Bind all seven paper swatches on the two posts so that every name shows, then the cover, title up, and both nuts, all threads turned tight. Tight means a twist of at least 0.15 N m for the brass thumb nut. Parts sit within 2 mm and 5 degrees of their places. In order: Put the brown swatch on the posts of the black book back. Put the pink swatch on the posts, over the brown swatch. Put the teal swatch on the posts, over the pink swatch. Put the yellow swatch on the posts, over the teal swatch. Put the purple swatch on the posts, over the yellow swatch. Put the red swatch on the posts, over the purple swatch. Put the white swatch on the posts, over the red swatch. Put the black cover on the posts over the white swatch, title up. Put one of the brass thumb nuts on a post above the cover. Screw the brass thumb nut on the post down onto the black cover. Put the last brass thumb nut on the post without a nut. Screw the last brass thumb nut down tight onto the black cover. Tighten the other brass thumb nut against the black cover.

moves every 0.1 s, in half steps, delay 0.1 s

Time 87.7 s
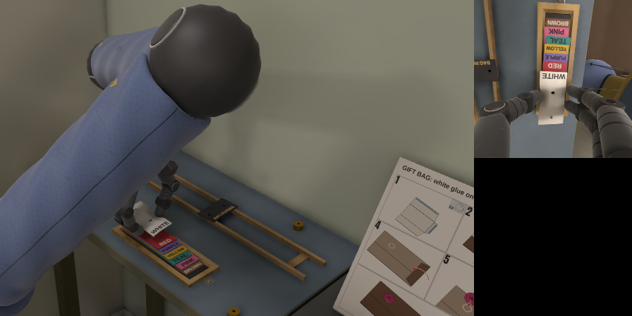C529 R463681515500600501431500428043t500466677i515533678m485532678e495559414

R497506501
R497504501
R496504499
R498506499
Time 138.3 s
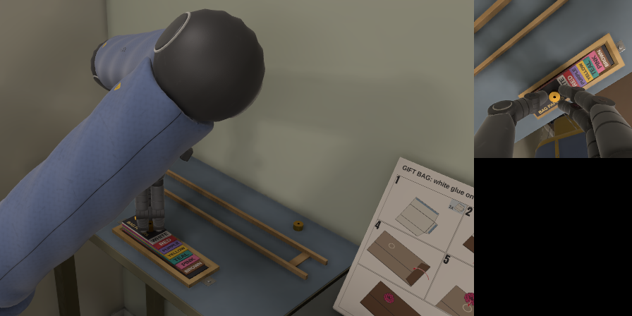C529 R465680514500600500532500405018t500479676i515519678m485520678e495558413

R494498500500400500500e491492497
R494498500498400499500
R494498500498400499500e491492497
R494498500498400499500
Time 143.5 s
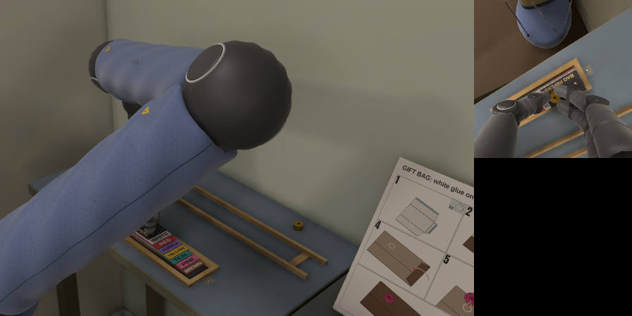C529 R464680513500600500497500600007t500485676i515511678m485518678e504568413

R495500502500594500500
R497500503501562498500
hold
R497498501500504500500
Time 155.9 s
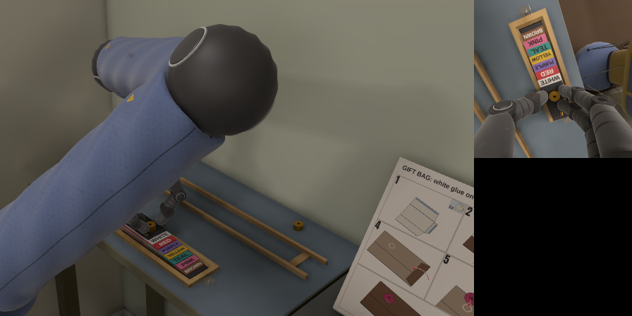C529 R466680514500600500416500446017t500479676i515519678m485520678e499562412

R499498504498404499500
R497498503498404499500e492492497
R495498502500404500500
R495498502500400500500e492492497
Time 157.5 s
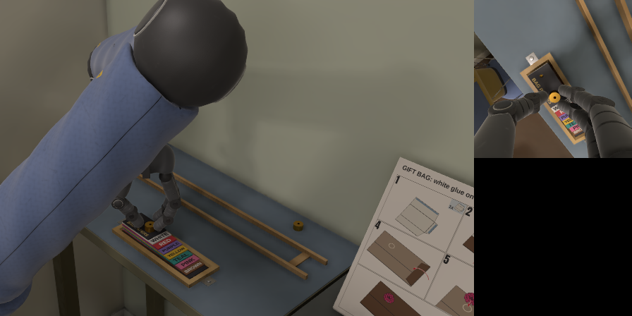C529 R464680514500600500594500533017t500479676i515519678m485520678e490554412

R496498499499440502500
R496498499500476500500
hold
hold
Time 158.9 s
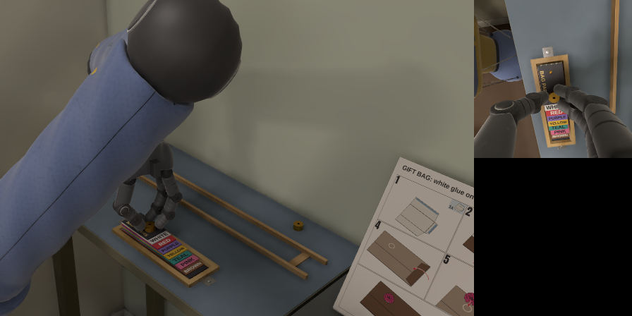C529 R464680514500600500582500557010t500482677i515511678m485519678e489553412

R497498501500504500500i500498499
R497498501500536500500t500504499m500497499
R499498504500574500500i500498500e510508501
R499498504500594500500t500505498i500498499m500496498
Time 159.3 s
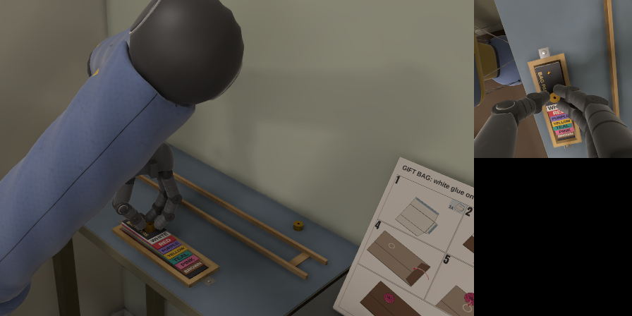C529 R464680514500600500594500534007t500484676i515509677m485518678e490554412

R499498504500598500500t500504499m500496499e512510502
R499500504501598498500
R499500502501598498500m500496499e515512501
R499500502502600501500
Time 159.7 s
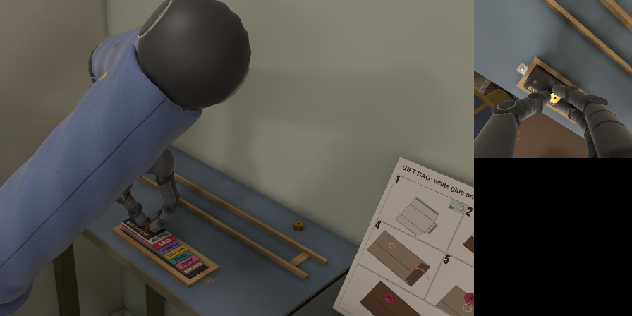C529 R464680514500600500593500463005t500485676i515508677m485518678e492556413

R499498502502600501500i500499500e514512496
R500498500500600500500m500495498
R500500500501598498500
R502500501501598498500e513514498
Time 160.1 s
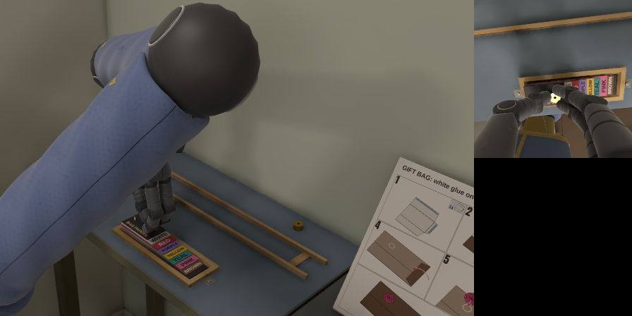C529 R465680514500600500545500411005t500486676i515508677m485517677e495559413

R500500500500598500500
R500500500502600501500m500496499e512512496
R500500500503600499500
R498500499501598498500e511512498
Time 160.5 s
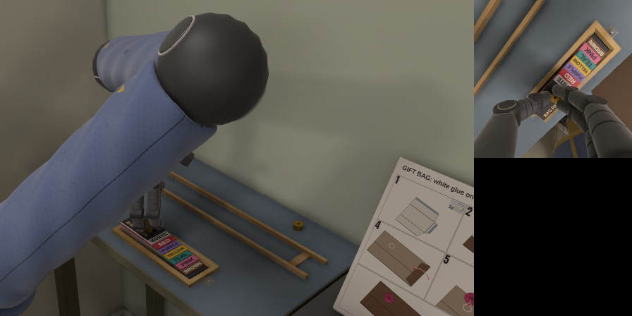C529 R466680514500600500474500403004t500486676i515508677m485517677e497560413

R498500499500600500500m500495499
R498500499500598500500i500500501e512512496
R496500499502598501500
R496500499503598499500e512510496
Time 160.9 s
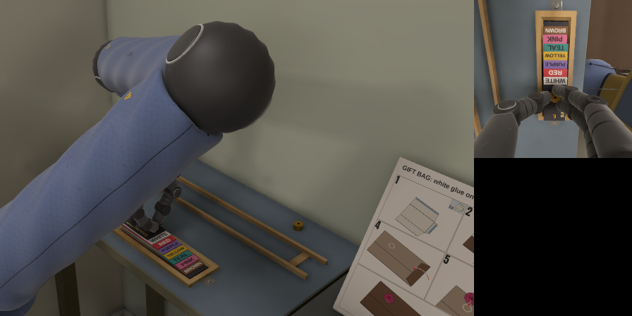C529 R466680513500600500417500445004t500486676i515508677m485517678e499563412

R496500499501598498500t500503499
R496500501500598500500e511512498
R496500501502598501500
R496500501503600499500e512514496
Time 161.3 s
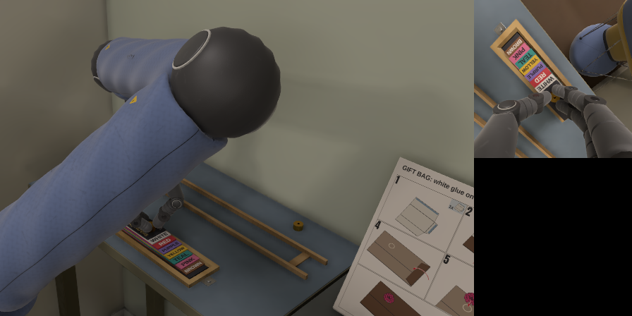C529 R466680513500600500401500514003t500486676i515507677m485516678e501564412

R496500501502598501500t500504499e509510499
R495500502500600500500
R496500501500600500500e511512499
R495500502503600499500
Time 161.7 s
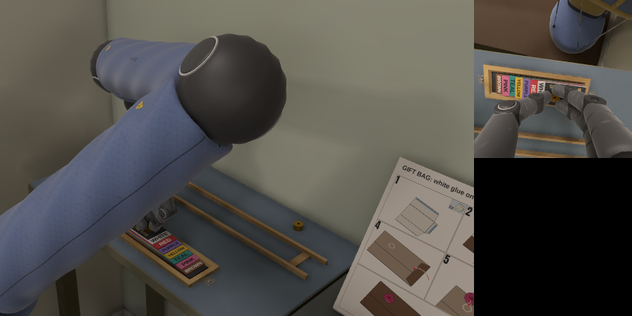C529 R465680512500600499436500577003t500486676i515507677m485516677e502566413

R495500502503598499500e510512497
R495500502502598501500
R495500502500600500500e510510501
R497502503500600500500m500495498
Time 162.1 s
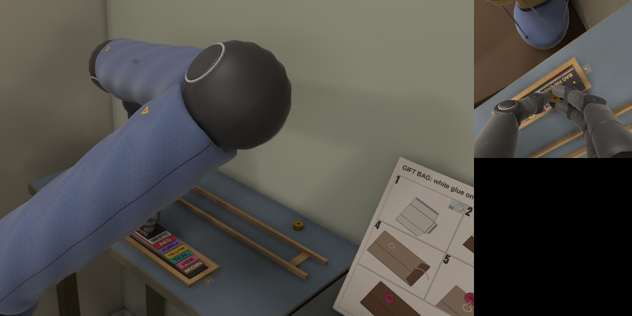C529 R464680513500600500503500600003t500486676i515507677m485516677e504568413

R497500503501596498500e508510503
R497500503503570499500
R497500501501530498500
R498500499500508500500
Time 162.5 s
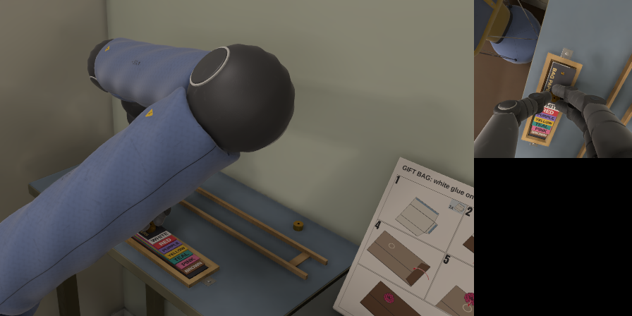C529 R464680513500600500550500587002t500486676i515507677m485515677e505569414

hold
Ri500499500m500497499
Rt500501500m500498500
Rt500499500i500501500m500501500
Rt500498500i500502500m500502500
Rt500497500i500504500m500503500
Rt500496500i500505500m500504500
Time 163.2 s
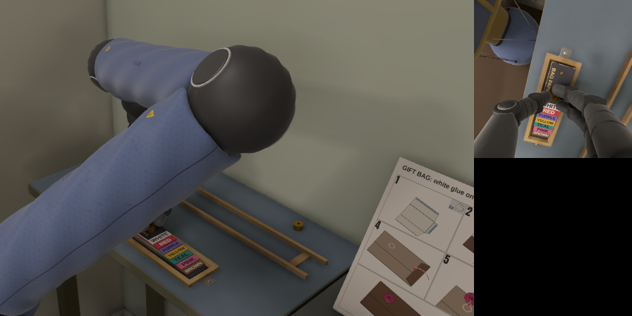C529 R464680513500600500551500586005t500485676i515508677m485517677e505569413

Rt500494500i500512500m500506500
Rt500496500i500513501m500507501
R497500501500498500500i500512501m500504501
R497498501500472500500i500504501m500499501
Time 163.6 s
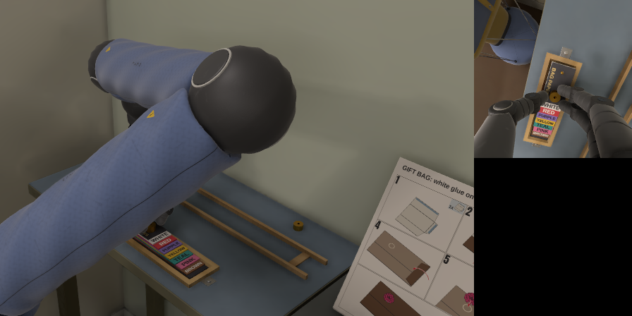C529 R464681513500600500550500587020t500480676i515520678m485523678e505569413

R498496499500434500500i500499500m500496500e496494494
R500496500498410499500
R500496500498406499500i500498500m500498500e494492494
R500498500500406500500
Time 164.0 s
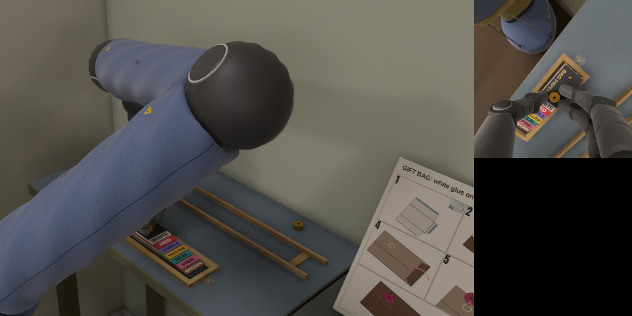C529 R464680513500600500495500600018t500479676i515520678m485520678e504567413

R501496498500404500500e495496490
R501498498498404499500
R499498502498404499500e495494496
R501500503500406500500
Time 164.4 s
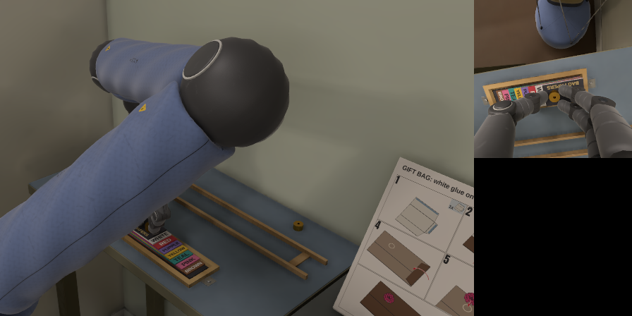C529 R465680513500600500432500573018t500479676i515520678m485520678e502566412

R501500503500408500500e496494494
R499498502500434500500
R497498501498468499500
hold
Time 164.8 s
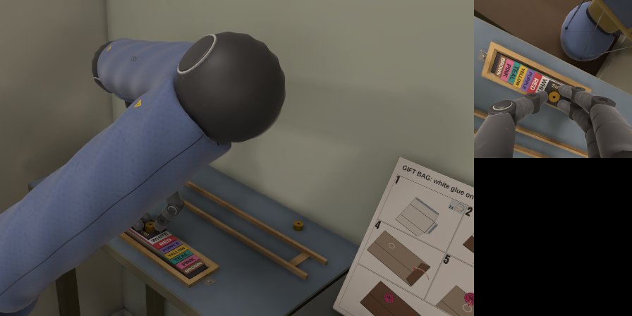C529 R465680513500600500406500533018t500479676i515520678m485520678e501565412

hold
Rt500501500i500499500m500499500
Rt500504500i500495500m500495500
hold
Rt500504500i500495500m500495500
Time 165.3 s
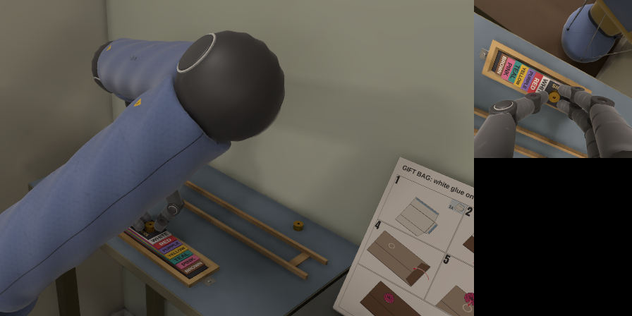C529 R465681513500600500406500533012t500482676i515516678m485517678e501565412

Rt500499500i500495500m500500499
Ri500495500
Ri500495500
Ri500495500
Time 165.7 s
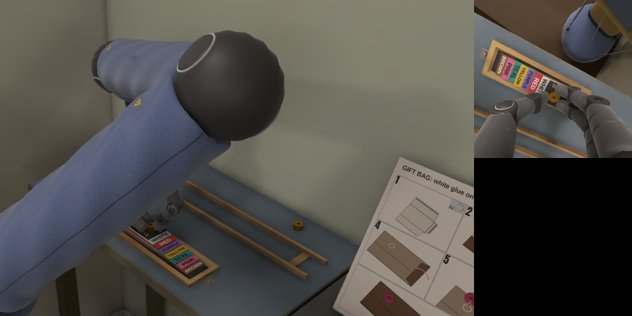C529 R465680513500600500406500533011t500481676i515511679m485517677e501565412

Rt500501499i500499499
Rt500504499i500497499m500498500
R497498501501502498500i500498499
R497498501503528499500i500498499
R496498499502566501500i500497498e506510494
R496498499500590500500t500503499m500498499
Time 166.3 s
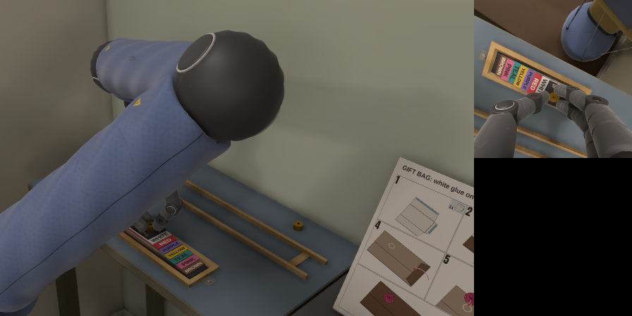C529 R465680513500600500411500546008t500483676i515510678m485517678e502565412

R494498500500594500500t500503499m500497499
R493500502500594500500i500499500e511512499
R496500501502596501500t500503499m500496499
R496498501501596498500e507508498
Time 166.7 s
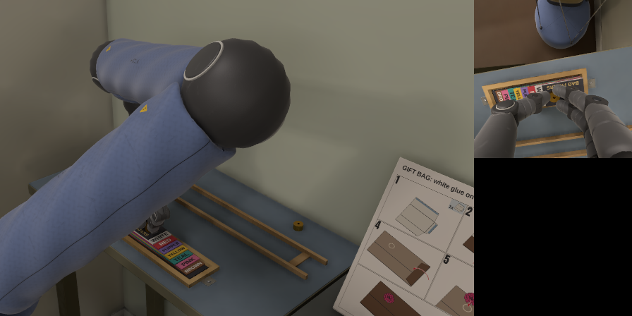C529 R465680513500600500461500592006t500484676i515508677m485517678e503567412

R495500502500596500500
R494500504500594500500m500496499e508508503
R495500502500594500500
R496500501501568498500i500501501
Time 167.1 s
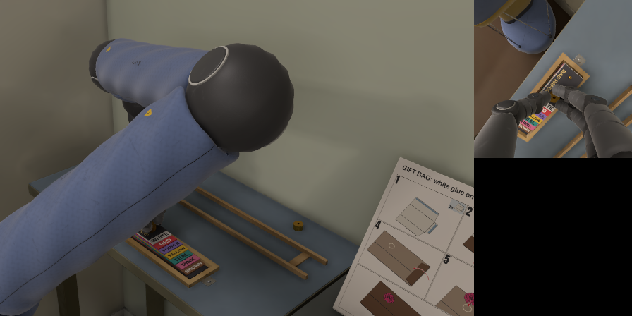C529 R464680513500600500530500595004t500485675i515507677m485516678e505568413

R497500501500530500500
R497500501500506500500
Rt500502499m500495498
Rm500496499
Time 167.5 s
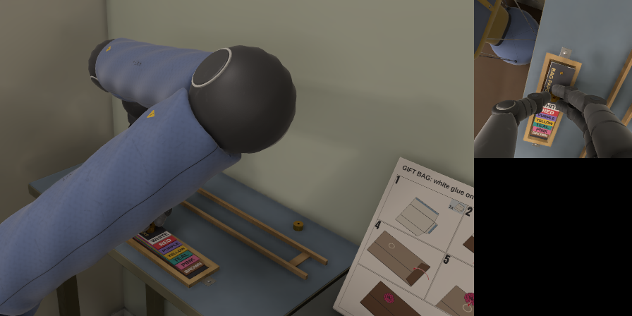C529 R464680513500600500551500586005t500484675i515507677m485517678e505569414

Rt500501500i500501501m500498500
Rt500499500i500501500m500501500
Rt500498500i500502500m500502500
Rt500497500i500504500m500503500
Rt500496500i500505500m500504500
Rt500490501i500517501m500509500
Rt500493501i500519501m500508500
Ri500512501m500504500
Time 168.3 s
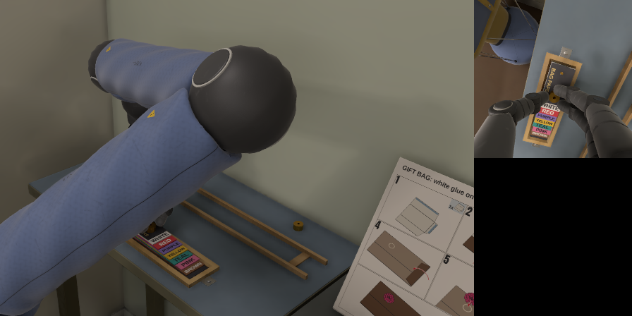C529 R464681513500600500550500586019t500477676i515516677m485523678e505569414

hold
Rt500499500m500499500
R497494501
R496486501
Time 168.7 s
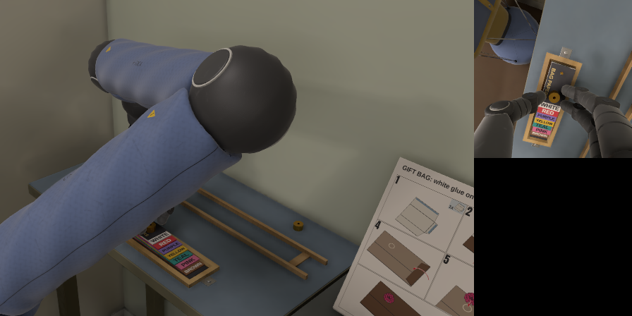C529 R464680513500600500550500587027t500475676i515525677m485525678e505569414

R496480499
R498478499e492490487
R497482501500472500500e491490489
R497490501500432500500e494492494
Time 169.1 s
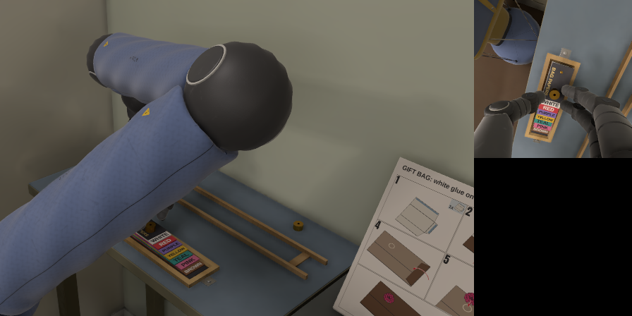C529 R464677513500600500543500590027t500475676i515525677m485525678e503567412

R497498501498408499500e498496495
R497500501498400499500e495494496
R504498501500408500500
R525488507500434500500
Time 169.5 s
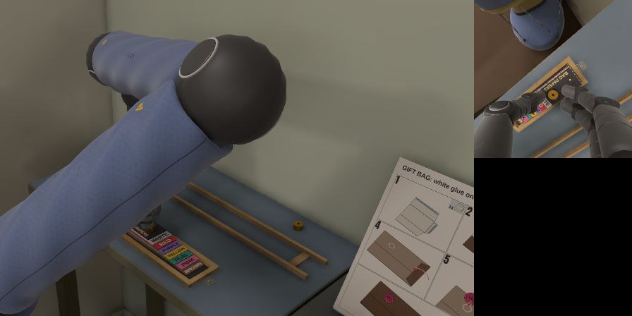C529 R464677513500600500477500597027t500475676i515525677m485525678e502565411

R553482512500460500500e500500487
R578484518498468499500e499500491
R594488522498464499500e504504495
R600492522499462497500e506508500
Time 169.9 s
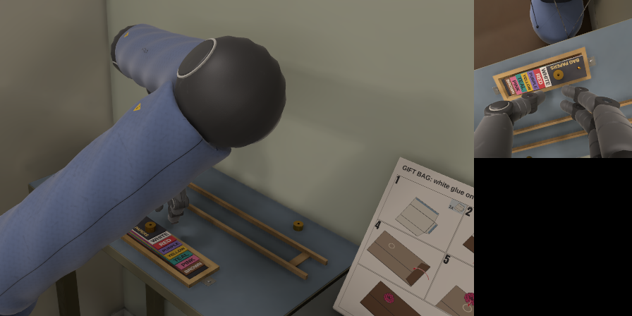C529 R480674517499600500450500587027t500475676i515525677m485525678e502566410

R602494522501462498500e507506504
R600498522501462498500e505504510
R600498522499462497500e505504516
R600498522499462497500e505504523
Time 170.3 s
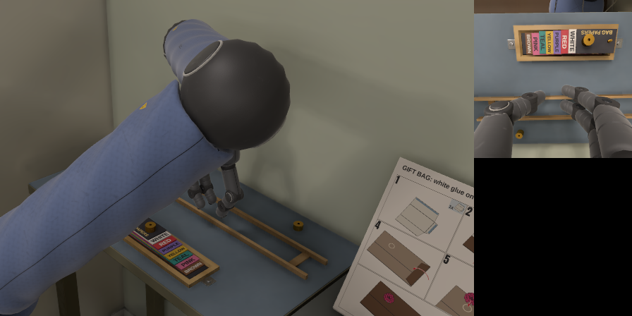C529 R502673521499600500428499569027t500475676i515525677m485525678e503567412

R600498524501462498500e504504525
R602498522501462496500e503502528
R600502522501462496500e505504535
R600510522499462497500e507510541
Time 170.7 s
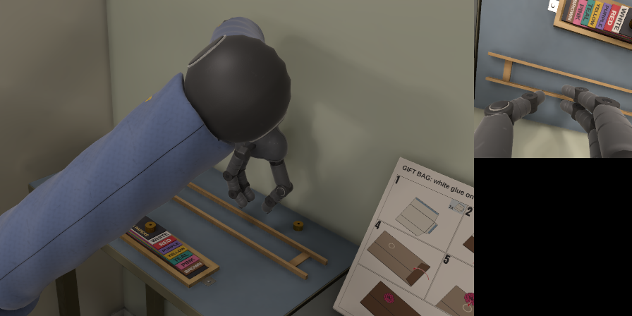C529 R525674526499600500411499546027t500475676i515525677m485525678e503567418

R594520522499464497500e512516544
R576534518501470498500e517520537
R555536512501478496500
R525524507
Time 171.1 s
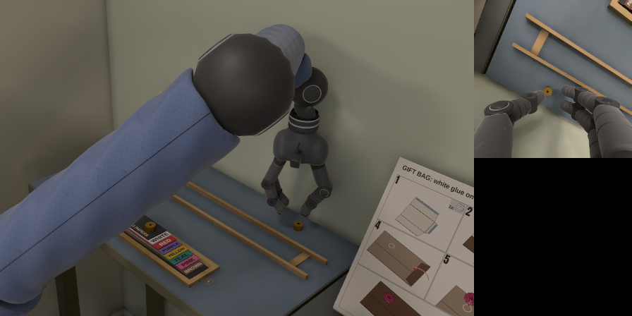C529 R542680529499600500403499525027t500475676i515525677m485525678e506570426

hold
R497498503501500498500
hold
R497498501
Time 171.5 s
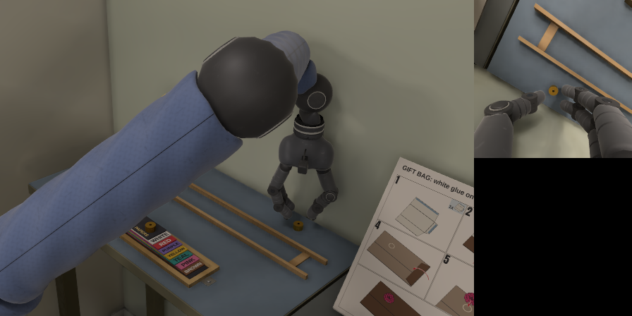C529 R543681530500600500403500524027t500475676i515525677m485525678e506571426

R498498499
R499502497
R499508496
R499516496
R498520499
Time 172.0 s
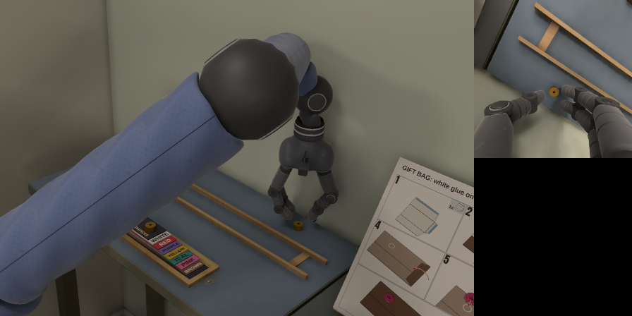C529 R543683529500600500403500524027t500475676i515525677m485525678e507572426

R497520501
R496516501
R496512499
R498508499
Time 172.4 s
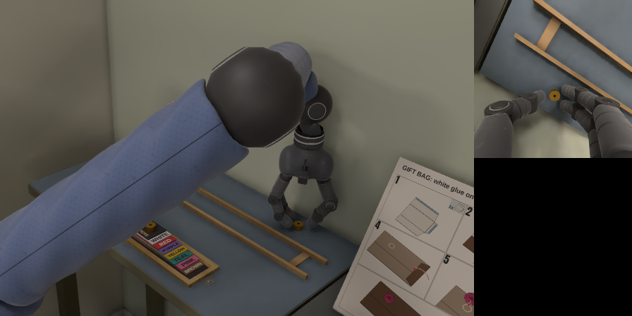C529 R543687529500600500403500524027t500475676i515525677m485525678e509574426

R497502501
hold
hold
hold
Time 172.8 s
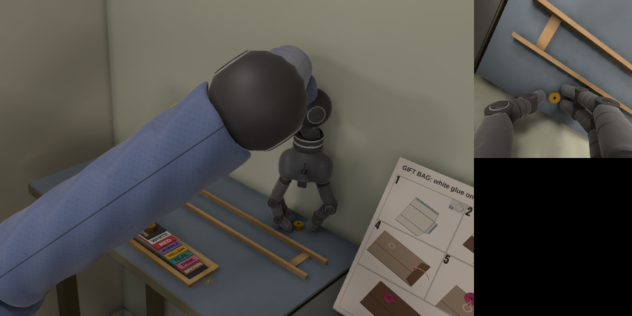C529 R543688529500600500403500524027t500475676i515525677m485525678e509574426

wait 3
R498500499
R498502499
R497502501
R497498501t500502500m500499500
Rt500505499i500497500m500497500
Rt500508498i500495499m500494499
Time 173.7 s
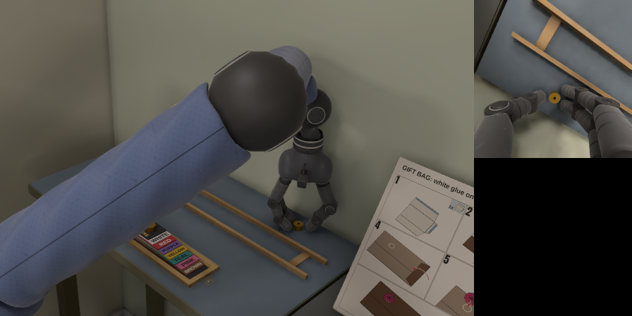C529 R543689529500600500403500524026t500475676i515525677m485524678e510574426

Rt500507498i500494499m500494499
Ri500495499m500495499
hold
Rt500501500i500499500m500499500
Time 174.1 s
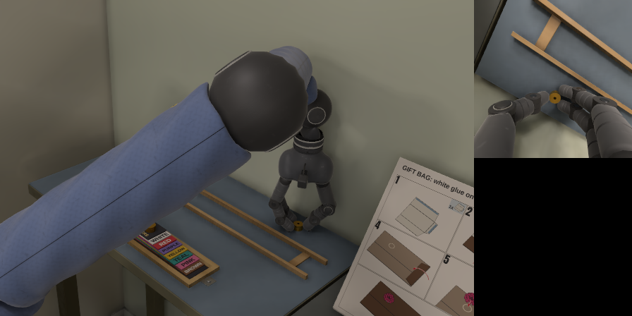C529 R543689529500600500403500524014t500482674i515519677m485519677e510575426

Rt500500501i500501501
Rt500499501m500500501
hold
Rt500501500i500499500m500499500
hold
Rm500499500
